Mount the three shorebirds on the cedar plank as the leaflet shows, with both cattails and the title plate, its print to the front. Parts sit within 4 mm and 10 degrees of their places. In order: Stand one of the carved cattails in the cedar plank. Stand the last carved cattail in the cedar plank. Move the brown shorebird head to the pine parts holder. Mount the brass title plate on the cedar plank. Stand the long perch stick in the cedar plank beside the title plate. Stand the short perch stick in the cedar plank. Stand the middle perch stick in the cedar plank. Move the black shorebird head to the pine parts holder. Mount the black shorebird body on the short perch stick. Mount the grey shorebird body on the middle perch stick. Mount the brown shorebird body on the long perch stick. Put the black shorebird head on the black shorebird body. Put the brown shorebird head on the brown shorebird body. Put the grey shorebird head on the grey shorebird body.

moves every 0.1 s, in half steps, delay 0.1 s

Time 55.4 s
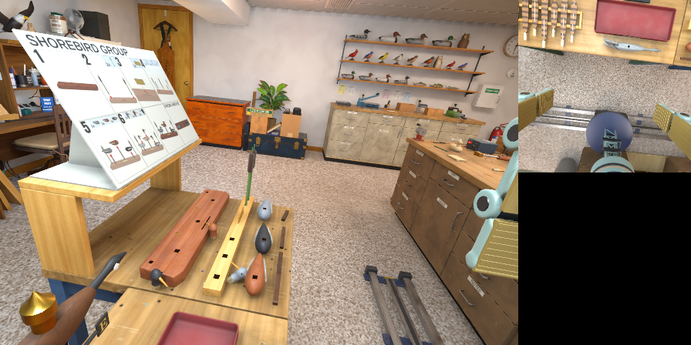C522 R539529259500600500519500598176e624362262

hold
R498498513500502500500
R494496533502506501500
R489496554502508504500
R487500567504510505500
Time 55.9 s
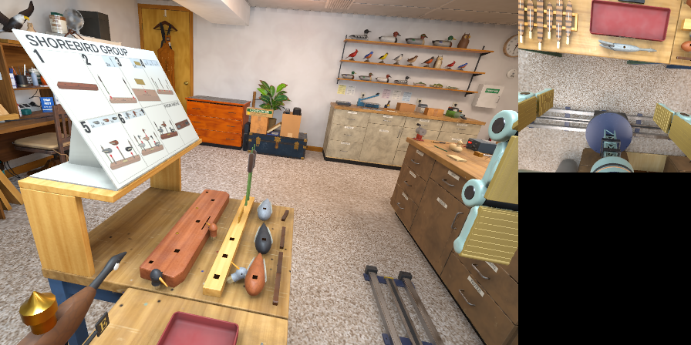C522 R538529264499600501521500598176e624362264

R483504586504514505500
R480508605505518506500
R476510618507520507500
R478510619509520509486
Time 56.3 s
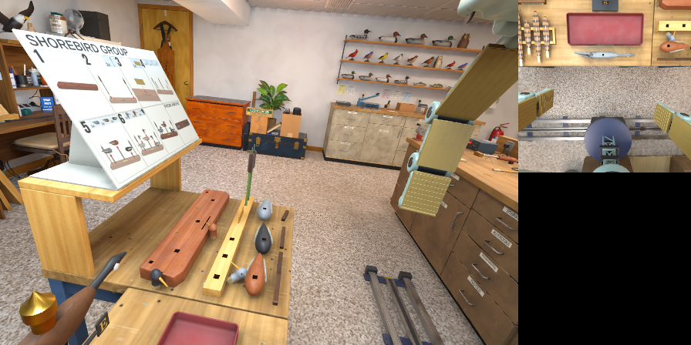C522 R534530287495600503534499594176e622363274

R478512619510520507500
R478512619511520508465
R476514618511520508500
R479512617511518508460
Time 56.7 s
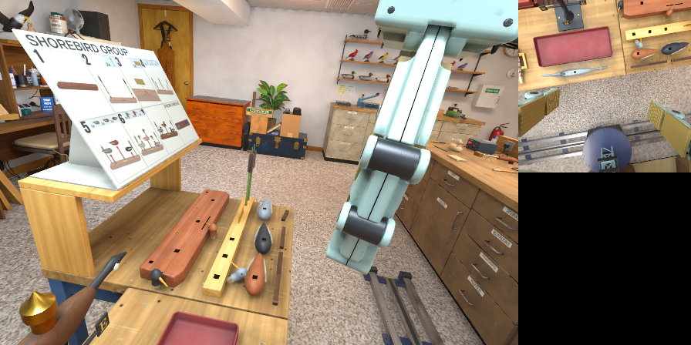C522 R529533313491599508548498588146e618367285

R478514619511518508473
R478514619511520508467
R479514617511520508500
R478516619510520510467
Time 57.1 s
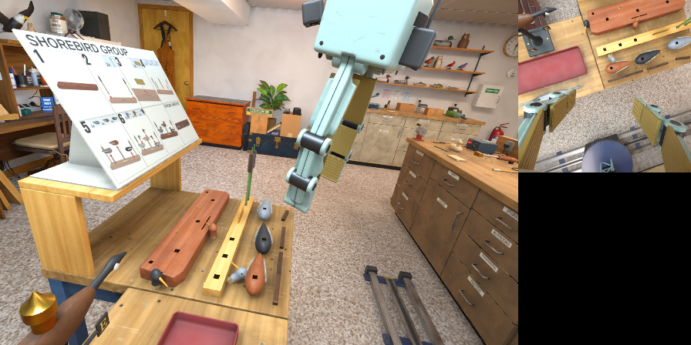C522 R524535336488598513559497581103e615370293

R478516619509520509500
R478514619510520507466
R476516618511520508500
R476516618511520508467
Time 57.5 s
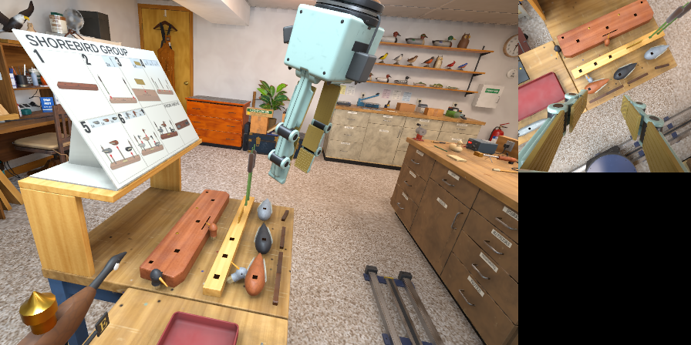C522 R519539365486597519572497569056e608378309

R478516619511520508500
R476516620510520510484
R478516619510520510500
R478518619510520510500
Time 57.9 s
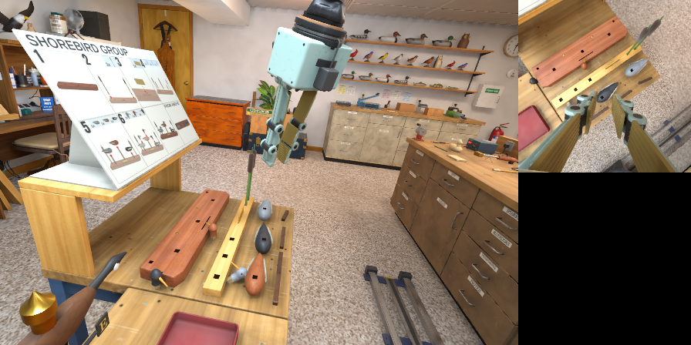C522 R514543391484595525582498558031e603386322

R476520618511520508500
R476518618511520508500
R476520618511518508500
R477520616510518510500
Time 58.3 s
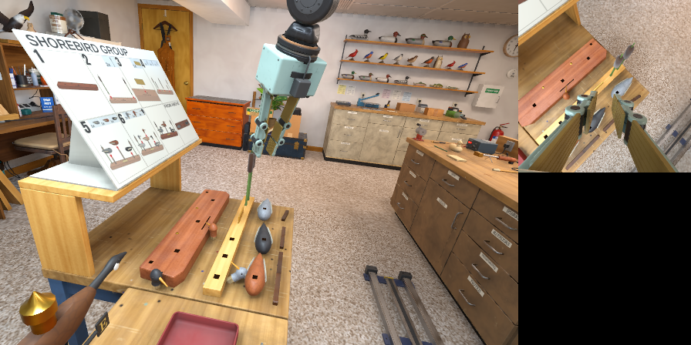C522 R509547417484594532589500545031e598397334

R479520603510518510500
R481522582510514507500
R487516550508508506500
R493506520
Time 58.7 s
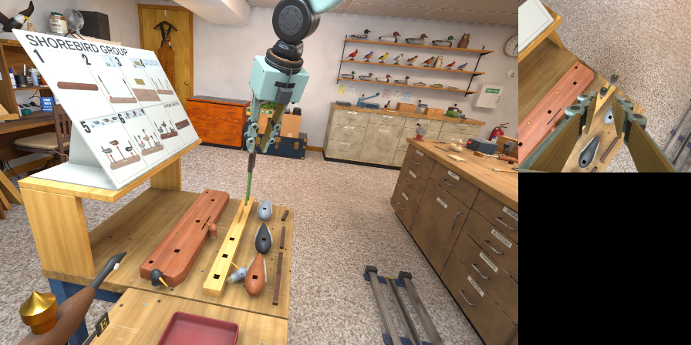C522 R505551434484592536593502536031e595405342

hold
hold
hold
hold
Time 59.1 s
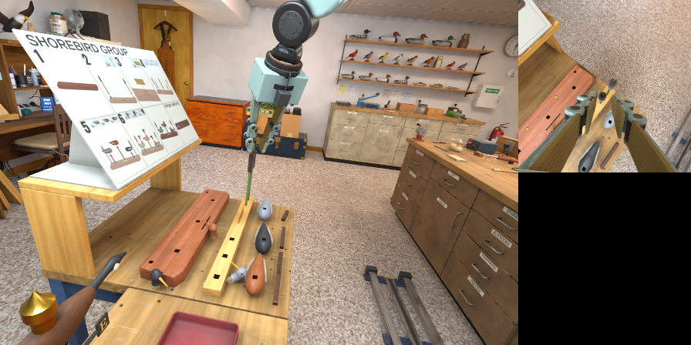C522 R505551435483591538593502536031e595406343

R499502502
R494516501
R490532503502502501500
R488538506
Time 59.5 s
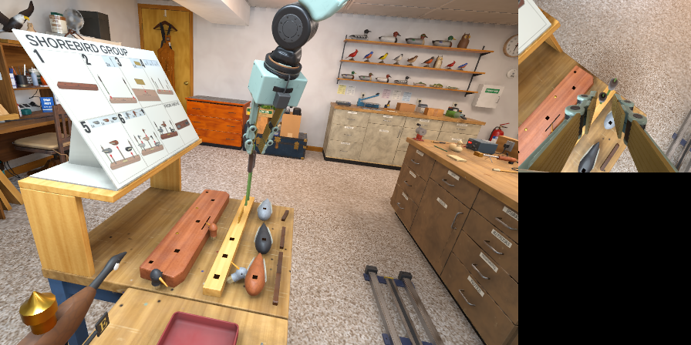C522 R504554436483591538593502535031e594407344

R491534509
R493530510
R496526509
R498516506
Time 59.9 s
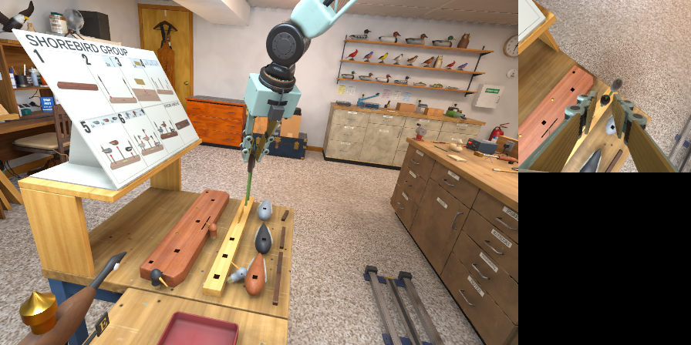C522 R502561437483591539594502535031e590412346

hold
hold
R500498500500500500469
R500500500
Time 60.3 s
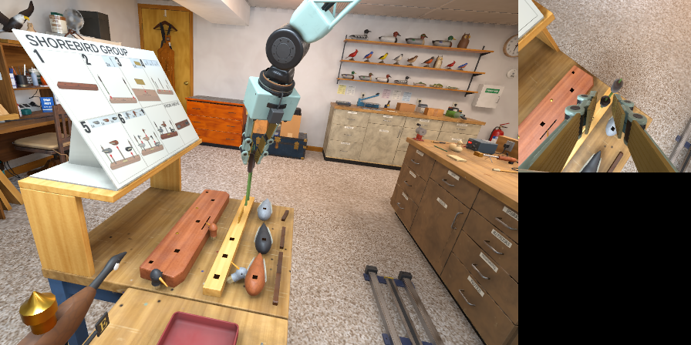C522 R502562438483591539594503535031e590414347

hold
hold
R500496500
R500480500
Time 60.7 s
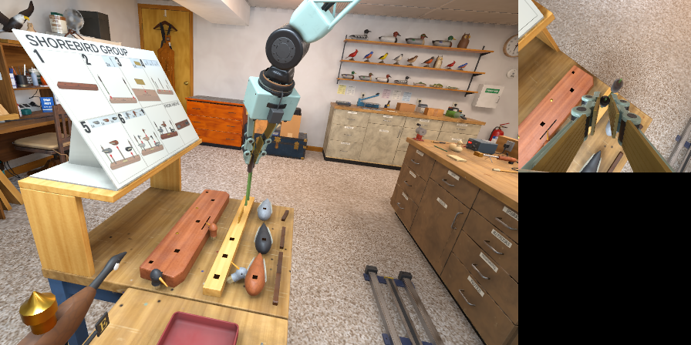C522 R502562438483591539594503535016e590414347

R499462502
R489456505
R474464509
R457474516500500497500
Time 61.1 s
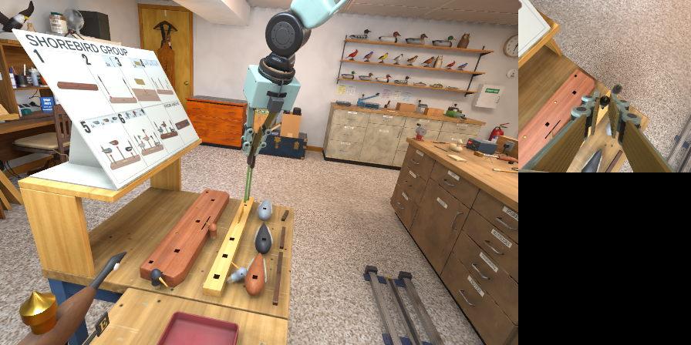C522 R501554439483591539594503535016e591411346

R441482525
R418488533
R405490538503500500500
R401494540
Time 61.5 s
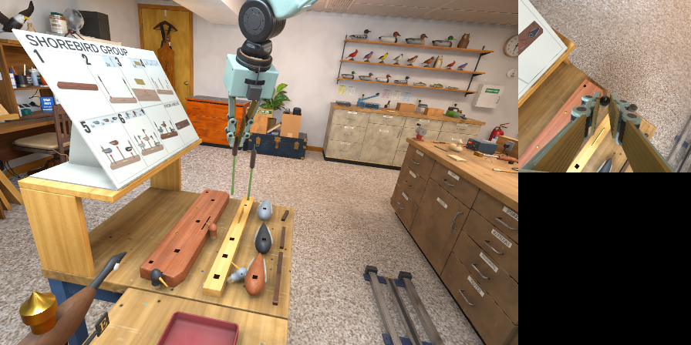C522 R483550445486592536594500535016e581426349

R406502539
R424510532505500503500
R444518524
R467514516
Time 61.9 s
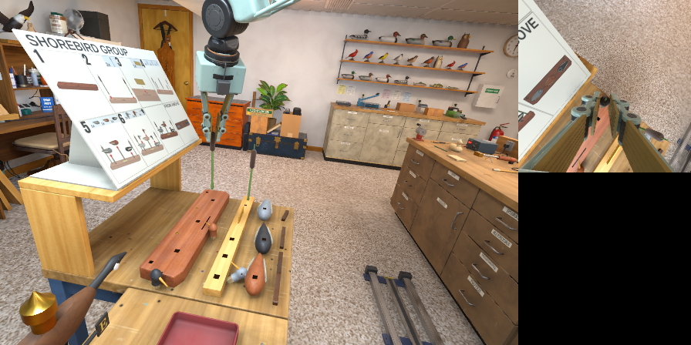C522 R467551452488592536594499534016e571448353

hold
hold
hold
hold
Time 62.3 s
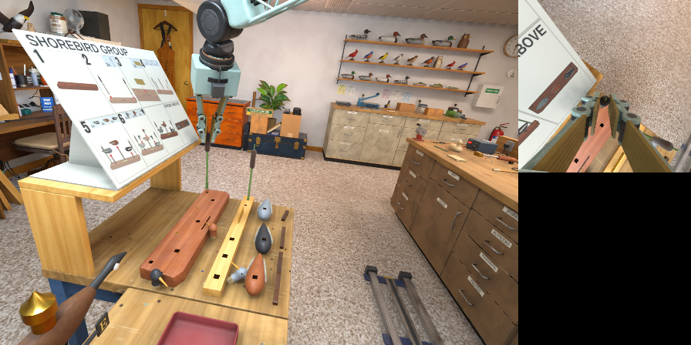C522 R465552452486591538594500534016e571448353

hold
hold
R499510502
R500518503
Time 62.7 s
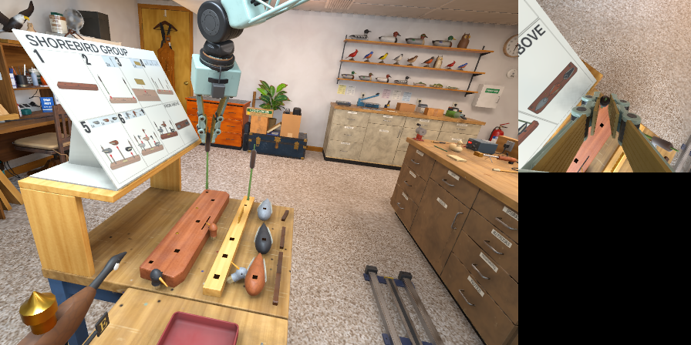C522 R465552452486591538594500534016e571448353

R500518503
R500510500
R501508498
R500510500
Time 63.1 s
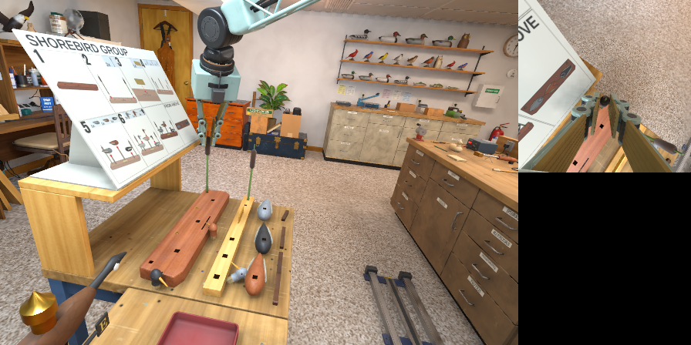C522 R465556453486591538594500534016e570450353

R500506500
hold
hold
hold
R500508500
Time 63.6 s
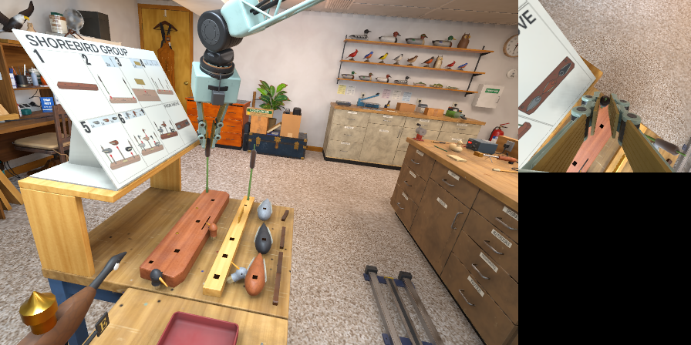C522 R465557453486591538594500534016e570450354

R500516500
R500520500
R500518500500498500500
R500512500500492500500
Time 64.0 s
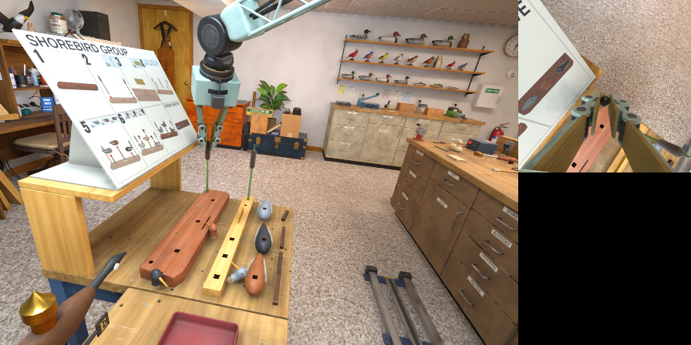C522 R465560453486591538594500534016e570451354

R502508501500488500500
R502500501499484502500
R500500500497482500500
R500500500498488499500
